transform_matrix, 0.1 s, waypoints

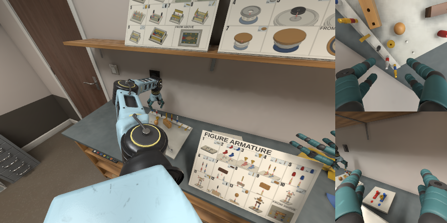R 643 163 337, 21 98 -8, 98 -21 0, 112, tips 19 -66 131, 19 66 131, -19 66 131, -19 -66 131. L 205 792 143, -2 18 -98, -100 -7 0, 59, tips 19 37 131, 19 -38 131, -19 -38 131, -19 38 131. Base. Head 72 38. Camera 80 85 656, 24 75 -62, 95 -30 0
right matrix: 0.022 0.978 0.207 0.643 0.078 -0.208 0.975 0.163 0.997 -0.005 -0.081 0.337; gripper: 0.112; thumb: 0.019 -0.066 0.131; index: 0.019 0.066 0.131; middle: -0.019 0.066 0.131; ring: -0.019 -0.066 0.131
left matrix: 0.070 -0.997 -0.017 0.205 -0.981 -0.072 0.182 0.792 -0.182 0.004 -0.983 0.143; gripper: 0.059; thumb: 0.019 0.037 0.131; index: 0.019 -0.038 0.131; middle: -0.019 -0.038 0.131; ring: -0.019 0.038 0.131
base: 0.000 0.000 0.000
head: 1.264 0.668

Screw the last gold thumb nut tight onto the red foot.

right matrix: 0.022 0.976 0.218 0.643 0.078 -0.219 0.973 0.163 0.997 -0.004 -0.081 0.337
left matrix: 0.062 -0.998 -0.017 0.205 -0.981 -0.064 0.185 0.792 -0.185 0.005 -0.983 0.113
head: 1.258 0.669
